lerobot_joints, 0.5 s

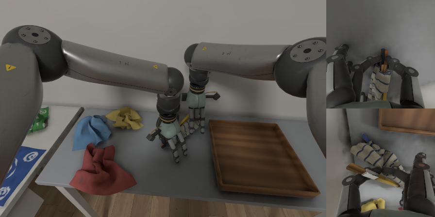R joints 109 1 -129 58 -67 36 -42, 662 -78 56, -1 0 -100, -99 -17 1, 0, tips 0 -8 129, 23 86 142, 0 9 131, -23 82 143. L joints 110 9 -118 92 -65 18 40, 534 26 22, 0 1 -100, 68 74 1, 6, tips 0 19 144, 23 -79 145, 0 -5 144, -23 -78 145. Torso joints 618. Base. Camera 139 7 553, 75 7 -65, 9 -100 0
{"right_j1.pos": 109.0, "right_j2.pos": 1.5, "right_j3.pos": -128.9, "right_j4.pos": 58.0, "right_j5.pos": -66.6, "right_j6.pos": 35.9, "right_j7.pos": -42.3, "right_grip.pos": 0, "right_thumb_x.pos": 0.0, "right_thumb_y.pos": -8.0, "right_thumb_z.pos": 129.1, "right_index_x.pos": 23.0, "right_index_y.pos": 86.2, "right_index_z.pos": 141.8, "right_middle_x.pos": 0.0, "right_middle_y.pos": 9.2, "right_middle_z.pos": 130.8, "right_ring_x.pos": -23.0, "right_ring_y.pos": 82.4, "right_ring_z.pos": 143.0, "left_j1.pos": 109.6, "left_j2.pos": 9.0, "left_j3.pos": -118.1, "left_j4.pos": 91.9, "left_j5.pos": -64.8, "left_j6.pos": 18.0, "left_j7.pos": 39.6, "left_grip.pos": 5, "left_thumb_x.pos": 0.0, "left_thumb_y.pos": 18.9, "left_thumb_z.pos": 143.5, "left_index_x.pos": 23.0, "left_index_y.pos": -78.5, "left_index_z.pos": 144.9, "left_middle_x.pos": 0.0, "left_middle_y.pos": -4.8, "left_middle_z.pos": 143.7, "left_ring_x.pos": -23.0, "left_ring_y.pos": -78.0, "left_ring_z.pos": 144.9, "t1.pos": 617.8, "forward.pos": 0.0, "left.pos": 0.0, "turn_left.pos": 0.0}

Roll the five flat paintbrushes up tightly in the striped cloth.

{"right_j1.pos": 109.0, "right_j2.pos": 1.4, "right_j3.pos": -128.9, "right_j4.pos": 57.9, "right_j5.pos": -66.6, "right_j6.pos": 36.0, "right_j7.pos": -42.3, "right_grip.pos": 0, "right_thumb_x.pos": 0.0, "right_thumb_y.pos": -5.6, "right_thumb_z.pos": 127.7, "right_index_x.pos": 23.0, "right_index_y.pos": 91.5, "right_index_z.pos": 137.9, "right_middle_x.pos": 0.0, "right_middle_y.pos": 4.0, "right_middle_z.pos": 128.0, "right_ring_x.pos": -23.0, "right_ring_y.pos": 82.8, "right_ring_z.pos": 142.9, "left_j1.pos": 111.0, "left_j2.pos": 10.3, "left_j3.pos": -123.8, "left_j4.pos": 86.7, "left_j5.pos": -61.4, "left_j6.pos": 21.8, "left_j7.pos": 15.3, "left_grip.pos": 0, "left_thumb_x.pos": 0.0, "left_thumb_y.pos": 17.0, "left_thumb_z.pos": 142.7, "left_index_x.pos": 23.0, "left_index_y.pos": -87.6, "left_index_z.pos": 139.8, "left_middle_x.pos": 0.0, "left_middle_y.pos": -1.8, "left_middle_z.pos": 143.0, "left_ring_x.pos": -23.0, "left_ring_y.pos": -87.0, "left_ring_z.pos": 140.1, "t1.pos": 617.6, "forward.pos": 0.0, "left.pos": 0.0, "turn_left.pos": 0.0}
